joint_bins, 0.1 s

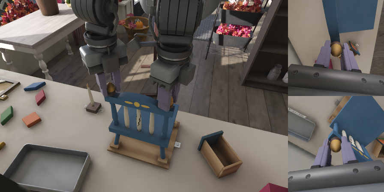R joints 118 15 -115 92 -71 26 116, 508 -71 272, 0 0 -100, -77 64 0, 26. L joints 127 13 -129 97 -56 33 -116, 506 86 272, 0 0 -100, -95 30 0, 26. Torso joints 477. Base. Camera 830 139 587, -69 -25 -68, -33 94 -1

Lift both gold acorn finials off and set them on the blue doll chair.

128 128 128 128 128 128 125 0 128 128 129 128 127 128 131 0 128 128 128 128
